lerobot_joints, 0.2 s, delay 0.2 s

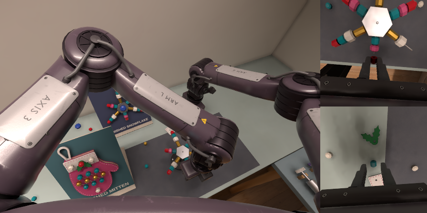R joints 77 19 -105 62 -68 -2 14, 557 -135 843, 0 0 -100, -87 -49 0, 32. L joints 95 -15 -113 101 -65 0 51, 265 -115 917, 0 0 -100, 43 -90 0, 13. Torso joints 806. Base. Head 2 54. Camera 129 0 1506, 58 2 -82, 3 -100 0
{"right_j1.pos": 77.2, "right_j2.pos": 19.4, "right_j3.pos": -104.5, "right_j4.pos": 61.9, "right_j5.pos": -67.5, "right_j6.pos": -2.4, "right_j7.pos": 14.3, "right_grip.pos": 29, "left_j1.pos": 94.7, "left_j2.pos": -15.3, "left_j3.pos": -113.2, "left_j4.pos": 101.1, "left_j5.pos": -65.3, "left_j6.pos": -0.3, "left_j7.pos": 50.7, "left_grip.pos": 12, "t1.pos": 805.6, "forward.pos": 0.0, "left.pos": 0.0, "turn_left.pos": 0.0, "pan.pos": 1.6, "tilt.pos": 54.4}

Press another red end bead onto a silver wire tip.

{"right_j1.pos": 77.2, "right_j2.pos": 19.4, "right_j3.pos": -104.5, "right_j4.pos": 61.9, "right_j5.pos": -67.5, "right_j6.pos": -2.4, "right_j7.pos": 14.3, "right_grip.pos": 29, "left_j1.pos": 94.7, "left_j2.pos": -15.3, "left_j3.pos": -113.2, "left_j4.pos": 101.1, "left_j5.pos": -65.3, "left_j6.pos": -0.3, "left_j7.pos": 50.7, "left_grip.pos": 0, "t1.pos": 805.6, "forward.pos": 0.1, "left.pos": 0.1, "turn_left.pos": 0.0, "pan.pos": 1.6, "tilt.pos": 54.4}
